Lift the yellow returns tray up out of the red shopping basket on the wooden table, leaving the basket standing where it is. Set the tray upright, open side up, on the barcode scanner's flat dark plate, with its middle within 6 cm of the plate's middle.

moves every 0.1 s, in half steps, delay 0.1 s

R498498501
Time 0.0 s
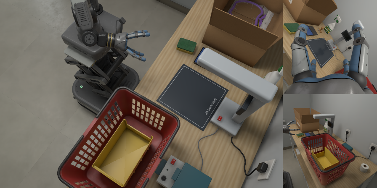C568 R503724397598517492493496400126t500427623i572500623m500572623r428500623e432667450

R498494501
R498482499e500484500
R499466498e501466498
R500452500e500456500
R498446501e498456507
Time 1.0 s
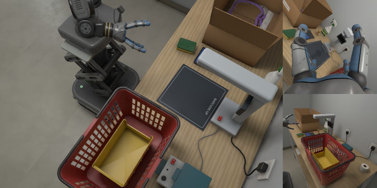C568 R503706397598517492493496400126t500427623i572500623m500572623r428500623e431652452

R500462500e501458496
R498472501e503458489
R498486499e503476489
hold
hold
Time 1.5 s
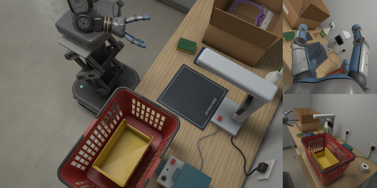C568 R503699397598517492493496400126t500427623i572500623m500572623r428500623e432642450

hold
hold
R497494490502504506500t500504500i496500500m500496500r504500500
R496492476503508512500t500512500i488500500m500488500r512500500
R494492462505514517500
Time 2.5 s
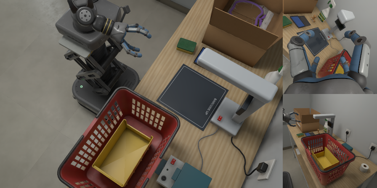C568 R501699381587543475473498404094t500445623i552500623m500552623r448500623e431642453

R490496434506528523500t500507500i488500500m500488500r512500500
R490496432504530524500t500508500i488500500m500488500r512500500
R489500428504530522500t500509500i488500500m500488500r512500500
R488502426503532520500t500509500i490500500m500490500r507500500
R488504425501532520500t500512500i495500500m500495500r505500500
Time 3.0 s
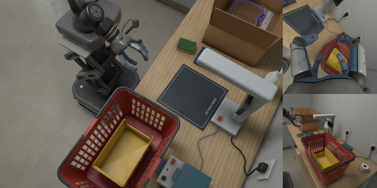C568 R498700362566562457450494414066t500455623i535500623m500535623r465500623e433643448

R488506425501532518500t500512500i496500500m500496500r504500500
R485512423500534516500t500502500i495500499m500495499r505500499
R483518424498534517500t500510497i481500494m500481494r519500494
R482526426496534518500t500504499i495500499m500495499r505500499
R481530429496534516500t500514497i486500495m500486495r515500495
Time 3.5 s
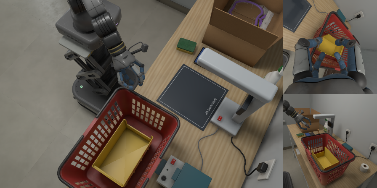C568 R494704341539571441429483432040t500469622i522500621m500522621r477500621e440645435

R479534431496534516500t500499502i510500503m500510503r491500503
R476538434496536516500
R471542439494536516500i511500503m500511503
R468546444494534516500
R466550451498534515500
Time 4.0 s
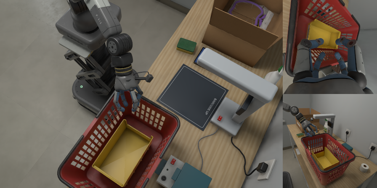C568 R487715323507572431415468458045t500470623i529500623m500529623r471500623e449652421

R462552459498536515500
R457556464500534516500
R456556468502534516500
R455554473502532514500
R459548478502526514500
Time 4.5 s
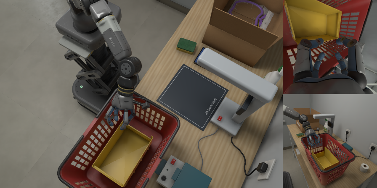C568 R476731312475571434412455486047t500470624i530500623m500530623r470500623e457665408

R469536484501520510500
R479524491502514506500
R487512497
hold
hold
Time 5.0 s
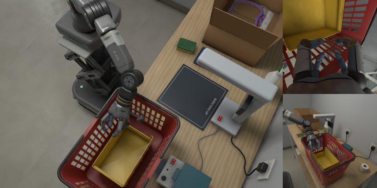C568 R470738309461570440414449497047t500470624i530500623m500530623r470500623e460675401

hold
hold
hold
R498496501
hold
R496496501
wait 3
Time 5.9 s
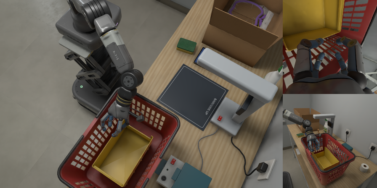C568 R469738309462570439414449497047t500470624i530500623m500530623r470500623e460675401

R492512492498500501500t500506500i496500500m500495500r505500500
R482530480
R475546468499500502500t500506500i496500500r505500500
R471556460t500506500i495500500m500495500r505500500
R471556460498500501500t500506500m500495500r505500500
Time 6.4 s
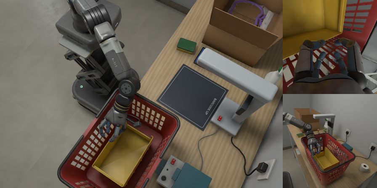C568 R466746304461569439414448497036t500476624i526500623m500525623r475500623e459680398

R475550463t500506500i495500500r505500500
R480542472t500506500i495500500m500495500r505500500
R484534479t500506500i495500500m500495500r505500500
R488526485t500506500i495500500m500495500r506500500
R491518490t500506500i495500500m500495500r506500500
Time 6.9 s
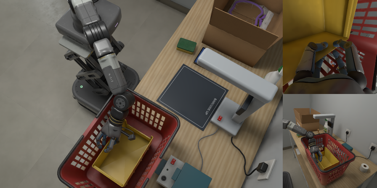C568 R460758296461568439414448498022t500484624i520500623m500520623r481500623e458694391

R495510495t500506500i495500500m500495500r506500500
Rt500500499i495500500m500495500r506500499
Ri495500500m500495500r506500499
Ri495500500m500495500r506500500
Ri495500500m500495500r505500500
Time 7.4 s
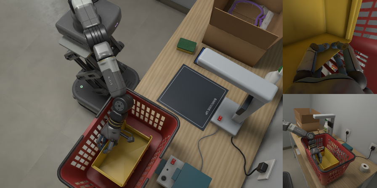C568 R459761295461568438414448498011t500488623i513500623m500512623r489500623e457697390

Ri495500500m500494500r505500500
Ri499500499m500494499r501500499
Ri497500499m500497499r503500499
Rt500510495i483500490m500484490r517500490
Rt500519488i470500478m500472477r530500477
R499494502t500524482i463500467m500465466r536500466
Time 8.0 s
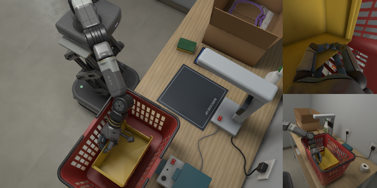C568 R459761295461568438414448497006t500488622i510500624m500508624r492500624e457697390

R499474502t500522484m500466468
R501450504t500520485
R502428506500502500500i466500469r535500467
R502420508m500467469
R502428508m500467468
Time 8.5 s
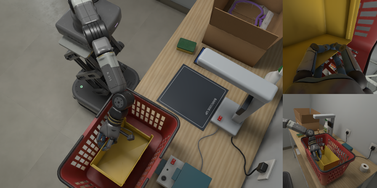C568 R460750295460568439415448498001t500492621i508500623m500506622r494500623e457693391

R502448508
R499472504
R499488502
hold
R499496502497502497500i465501469m500467469r535501467
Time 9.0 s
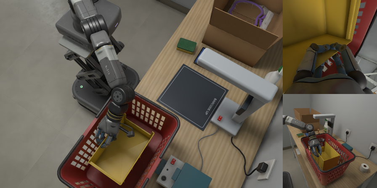C568 R460741296459568439415448498001t500492621i508500623m500506622r494500623e457687393

hold
R501496502499500498500
hold
hold
R499472504i465501468r535501466
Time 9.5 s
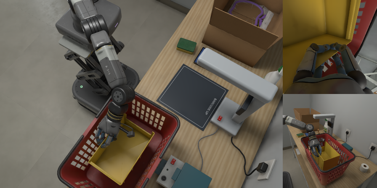C568 R460741296459568439415448499001t500492621i508500623m500506622r494500623e457687393

R500446508i465501468r535501466
R504422514i465501468r535501466
R505406517499502498500i465501468r535501466
R506392523i465502468r535501466
R507388527499498498500i465502468r535502466
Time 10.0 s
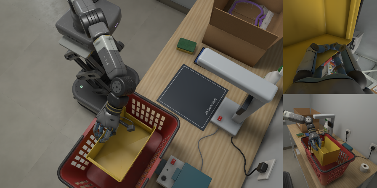C568 R461727298459568439415448499001t500492621i508500623m500506622r494500623e457682395

R508390535499496498500i465502468r535502466
R510392543499494498500t500520486i465502468r535502466
R512396551499490498500i465502468r535502466
R512402561499484498500i465502468r535502466
R516412572499480498500i465502468r535502466
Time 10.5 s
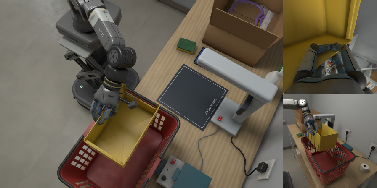C568 R465696308463568437415448493001t500492621i508500623m500506622r494500623e455668404

R518422582499476498500i465502468r535502466
R525436591499472498500i465502468r535502466
R530450595499468498500i465502468m499467470r535502466
R535470598499464498500i465502468r535502466
R537486598499462498500t500519486i465502468m499467470r535502466
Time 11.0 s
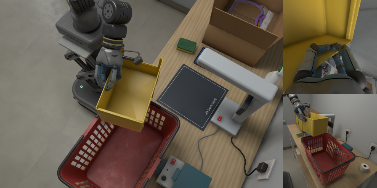C568 R473679331481568429419448472001t500492621i508500623m500506622r494500623e447649427

R538500595499462498500i465502468m499467470r535502466
R540512593499462498500i465503468m499467470r535502466
R541526588502462499500i465503468m499467469r535502466
R542538586502462499500i465503468m499467470r535503466
R544550579501464498500i465503468m499467469r535503465
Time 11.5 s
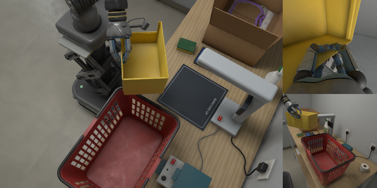C568 R485682356507568427435448445001t500492621i508500623m500506622r494500623e435643448

R545562575501464498500i465503468m499467470r535503465
R548572564501466498500i465503468m499467469r536503465
R552578552501468498500i465503468m499467470r536503465
R556582539501472498500i465503467m499467468r536503465
R563584524502476499500i465503468m499467470r536503465
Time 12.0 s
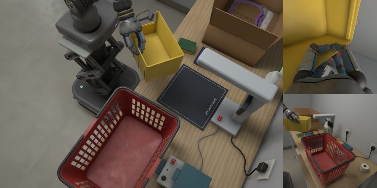C568 R499701374530567432455448428001t500492621i508500623m500506622r494500623e429642454

R570582506502480499500i465503467m499467469r536503465
R574580490501486498500i465503468m499467470r536503465
R577576477501490498500i465503468m499467469r536503465
R576574467501494498500i465503468m499467470r536503465
R573570457501496498500i465503468m499467469r536503465
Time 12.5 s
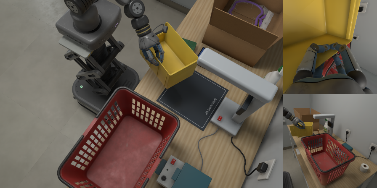C568 R516721374539568437466447422001t500492621i508500623m500506622r494500623e446645443

R572566451501496498500i465503468m499467470r536503465
R571566448t500519487i465503468m499467470r536503465
R568564446501498498500i465503468m499467470r536503465
R562562446i465503468m499467470r536503465
R555558450i465503467m499467470r536503464
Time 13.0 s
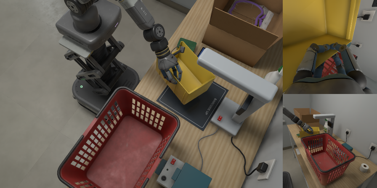C568 R538743361541568440469448420001t500492621i508500623m500506622r494500623e468658427

R545550459i465503467m499467469r536503464
R533542468i465503467m499468470r536503464
R521534478499500498500t500518487i465503467m499467470r536503464
R513530486i465503467m499468470r536503464
R506524492i465503467m499468470r536503464
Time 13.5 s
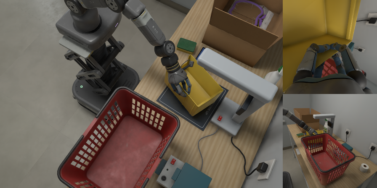C568 R548757353541568439469448421001t500491621i508500623m500506622r494500623e479674419

R501520496i465504467m499467469r536503464
R499508498i465504467m499467470r536503464
Ri465504467m499467470r536503464
Ri465504467m499467470r536503464
Ri465504467m499467470r536503464
R498500501t500514491i471502477m499474479r529502475
Rt500505497i489501494m500490494r511501493
R498498499t500499500i501500500m500501500r499500500
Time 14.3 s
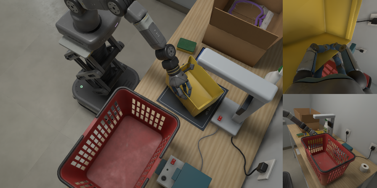C568 R549761352541568439468448421001t500492621i508500623m500506622r494500623e481678418

R498496499t500497500i503500500m500503500r497500500
R496492501t500495500i505500500m500505500r496500500
R488478509t500481500i518500499m500520499r479500499
R481460522t500469500i531500498m500533498r466500497
R471442539500504500500t500479501i524500500m500526500r473500499
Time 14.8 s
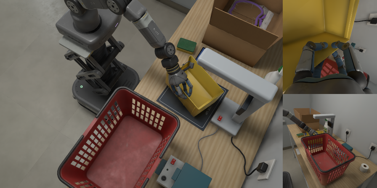C568 R547758353541568439468448420025t500479622i519500623m500517623r483500623e480676418

R462432552500508500500t500490501i514500500m500514500r486500500
R458434557500510500500i503500501m500503501r497500501
R459442555501512502500
R466458542502510501500
R477472529502508499500
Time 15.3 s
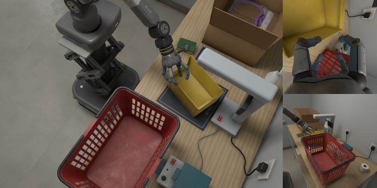C568 R539741367536568436463448423060t500463623i537500623m500537623r463500623e471660429

R488486516500504500500
hold
hold
hold
hold
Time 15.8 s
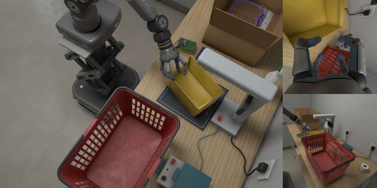C568 R537739369535568436461448424060t500463623i537500623m500537623r463500623e469657432

hold
R496496499
hold
hold
hold
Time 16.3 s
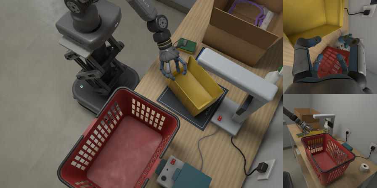C568 R536739369535568436461448424060t500463623i537500623m500536623r463500623e468657432

done
